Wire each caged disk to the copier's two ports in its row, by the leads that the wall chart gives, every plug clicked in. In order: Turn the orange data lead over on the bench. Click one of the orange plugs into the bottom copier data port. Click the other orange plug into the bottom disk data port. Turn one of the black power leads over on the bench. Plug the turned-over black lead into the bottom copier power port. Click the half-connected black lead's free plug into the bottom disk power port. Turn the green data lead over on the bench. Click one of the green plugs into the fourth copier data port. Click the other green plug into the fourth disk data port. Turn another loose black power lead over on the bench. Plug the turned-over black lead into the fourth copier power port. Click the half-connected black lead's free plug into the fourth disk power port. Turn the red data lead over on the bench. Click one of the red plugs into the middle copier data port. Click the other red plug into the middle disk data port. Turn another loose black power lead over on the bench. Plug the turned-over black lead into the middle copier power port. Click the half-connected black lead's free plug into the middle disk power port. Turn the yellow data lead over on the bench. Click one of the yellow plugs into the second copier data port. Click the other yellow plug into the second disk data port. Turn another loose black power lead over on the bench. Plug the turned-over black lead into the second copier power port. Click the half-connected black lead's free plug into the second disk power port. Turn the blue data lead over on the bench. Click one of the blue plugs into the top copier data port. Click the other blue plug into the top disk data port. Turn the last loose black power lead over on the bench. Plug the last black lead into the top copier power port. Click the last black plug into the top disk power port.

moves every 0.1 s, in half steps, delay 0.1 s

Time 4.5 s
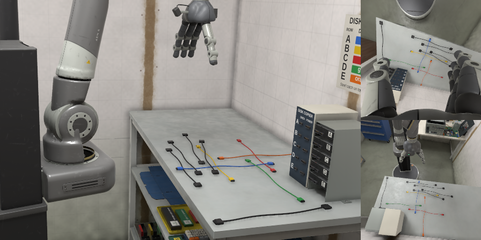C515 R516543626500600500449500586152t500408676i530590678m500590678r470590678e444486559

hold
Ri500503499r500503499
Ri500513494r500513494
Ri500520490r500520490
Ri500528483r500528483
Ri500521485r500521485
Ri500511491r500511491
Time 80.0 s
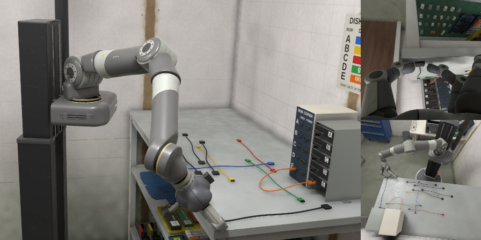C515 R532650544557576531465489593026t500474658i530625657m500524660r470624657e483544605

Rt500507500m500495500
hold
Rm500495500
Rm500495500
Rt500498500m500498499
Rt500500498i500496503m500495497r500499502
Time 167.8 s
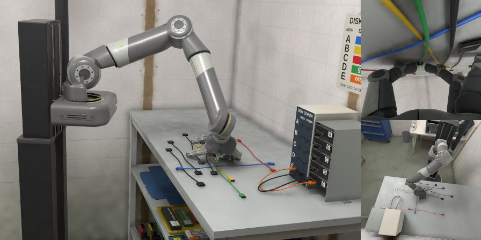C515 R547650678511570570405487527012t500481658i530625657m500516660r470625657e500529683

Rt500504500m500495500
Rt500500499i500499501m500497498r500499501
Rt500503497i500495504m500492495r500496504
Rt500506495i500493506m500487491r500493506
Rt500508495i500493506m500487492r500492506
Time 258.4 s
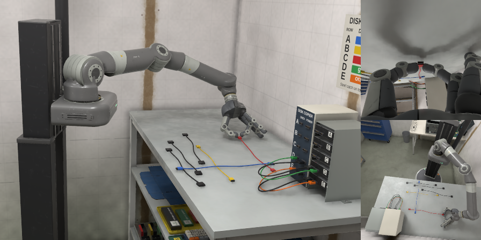C515 R574643742518579441598489515008t500483658i530608670m500513660r470608670e477559740

R507408484519526503500i500492505
R506400478523530504500
R505396476525532503500
R505394476524532501500
R507396475524532501500
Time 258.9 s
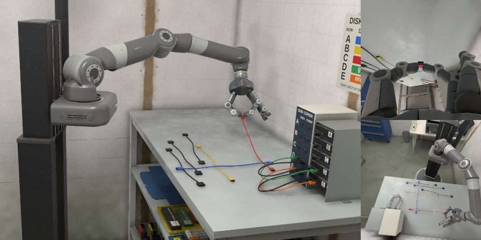C515 R575616737503590457598490486008t500483658i530600675m500513660r470608670e483541730

R508400467525532498500
R510408455525532497500
R510414444524532495500
R514420434523532493500
R515422425522532491500
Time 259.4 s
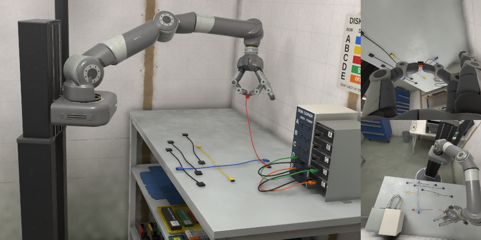C515 R578591725497598479589493455008t500483658i530600675m500513660r470608670e484523717

R515424425522532491500
R513426426522530489500
R515428425521530487500
R513432421520532485500
R516438416517532484500
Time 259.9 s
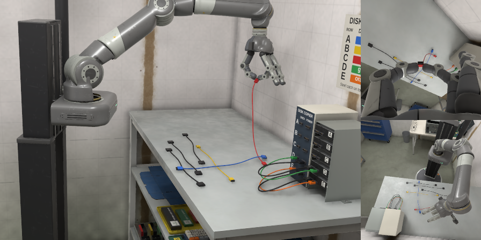C515 R583571704506600500570496429008t500483658i530600675m500513660r470608670e480507703

R517446413517532482500e478460466
R516452412516532481500
R515458414516530481500
R515464414513530480500
R514466423513532478500
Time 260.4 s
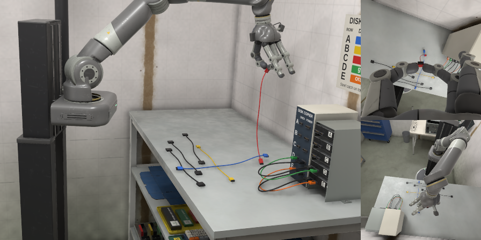C515 R588558680525596510545498411008t500483658i530600675m500513660r470608670e474497693

R511460442511532478500
R506452457509528479500
R503444471507524480500
R502442478505520485500
R503440480501512491500
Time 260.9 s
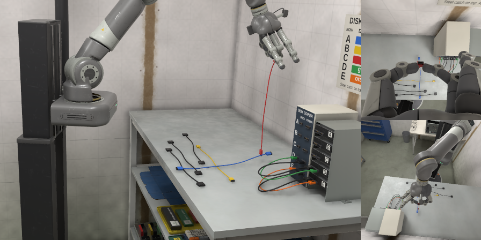C515 R590544668544589510521500402007t500483658i530600675m500513660r470608670e465489690

R506450483500506496500
R504464488
R501480493
R501492497
hold
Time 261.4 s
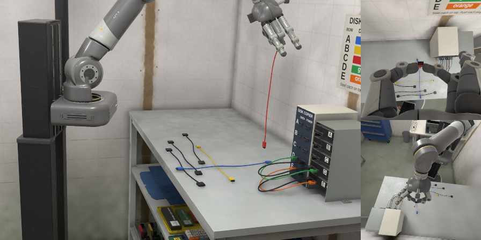C515 R591536665546588509519500402007t500483658i530600675m500513660r470608670e466489688

hold
hold
hold
hold
hold
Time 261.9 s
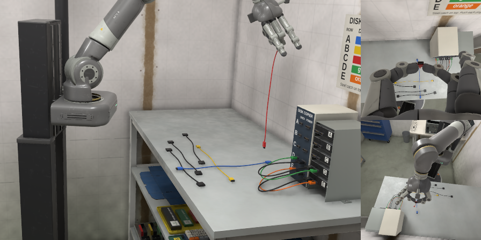C515 R591536665546588509519500402007t500483658i530600675m500513660r470608670e466489688

hold
hold
hold
hold
hold
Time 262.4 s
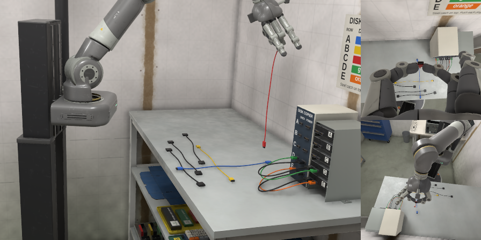C515 R591536665546588509519500402007t500483658i530600675m500513660r470608670e466489688

hold
hold
hold
hold
hold
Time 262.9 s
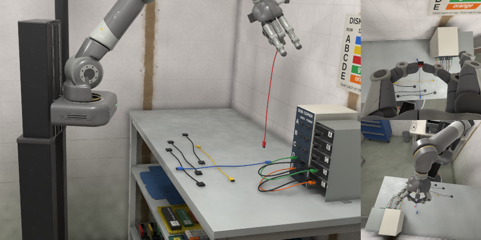C515 R591536665546588509519500402008t500483658i530600675m500513660r470608670e466489688

hold
hold
hold
R497500499500504500500
R492498497500510500500
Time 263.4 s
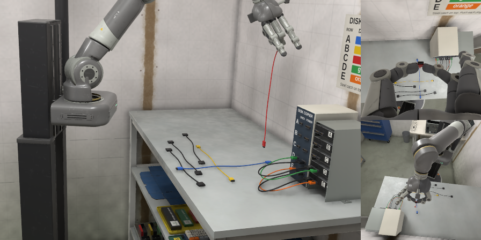C515 R591536665546588509518500402008t500483658i530600675m500513660r470608670e466489688

R487498494500518500500e486496523
R482500492500526500500
R475504491500530500500
R468504485498530501500
R457504479498530501500
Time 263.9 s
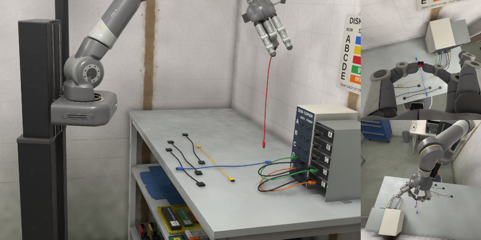C515 R586536663547588499497501400008t500483658i530600675m500513660r470608670e461487694

R451506475498530501500
R443508467500530500500
R436510455500530500500
R431512442499530503500
R430514433499530503500
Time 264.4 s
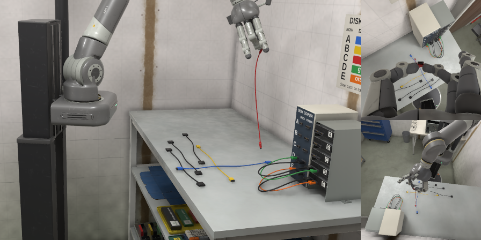C515 R568539651545588484466501406008t500483658i530600675m500513660r470608670e446482699

R433516426499530503500
R437516418499532503500
R447514407498532501500
R457516403498530501500
R468516399501530502500
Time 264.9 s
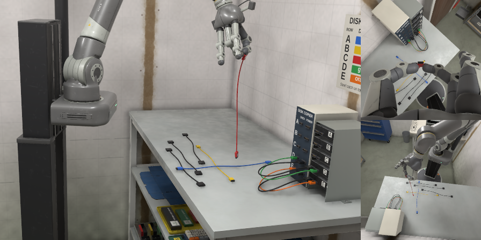C515 R552543627538588472440500420008t500483658i530600675m500514660r470608670e442481699

R478514397501530502500
R487514398498530501500
R494514401498532501500
R500512409498532501500
R507510415497530499500
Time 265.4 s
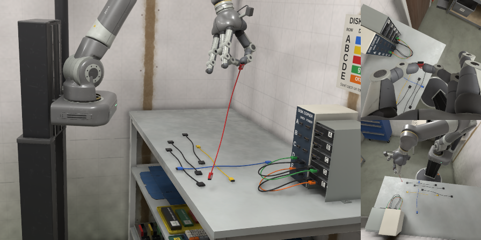C515 R549547599527589462419500442008t500483658i530600675m500514660r470608670e459487694

R508508430499528498500
R510506440499530498500
R511504452498530501500
R510504461498530501500t500505497m500495498
R508504471499530498500
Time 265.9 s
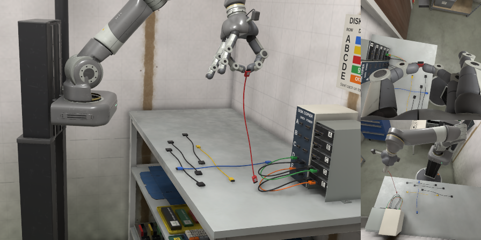C515 R551549583515588456405500468008t500483658i530600675m500514660r470608670e476497688

R504504479499526498500
R503502490497514499500
hold
R498500501500500500500
hold
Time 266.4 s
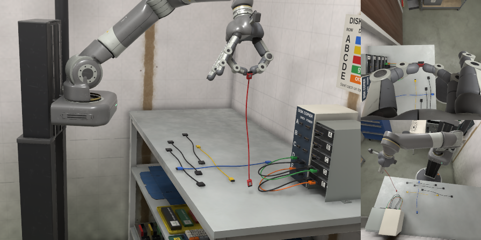C515 R552550581510588454402500480007t500483658i530600675m500514661r470608670e481501687

hold
hold
R493508514500504500500
R486520529500508500500t500503498i500501499
R479530549500508500500i500503498m500496498r500502498
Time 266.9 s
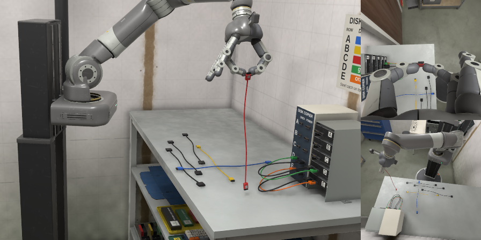C515 R551551582509588454402500482007t500483658i530600675m500514661r470608670e481502688

R474534564498504501500t500502499i500505497r500504497
R471534578494504500500i500506496m500497499r500505496
R469534590489508500500i500507495r500502498
R474536595486510502500t500501499i500507495r500501499
R477540593484512502500i500507496r500501499
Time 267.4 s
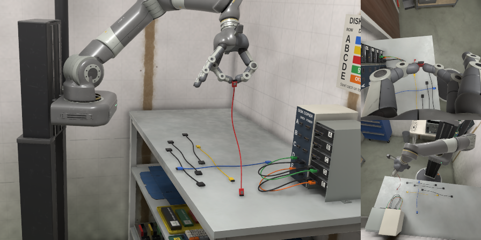C515 R543561603507585448401501487008t500483658i530607670m500514661r470611667e473504709

R483548591481514501500i500506496r500503498
R489554591481514501500i500505497r500503498
R494562587482512503500r500503498
R495568579483512505500i500503498m500498499
R500576575483514505500r500502498
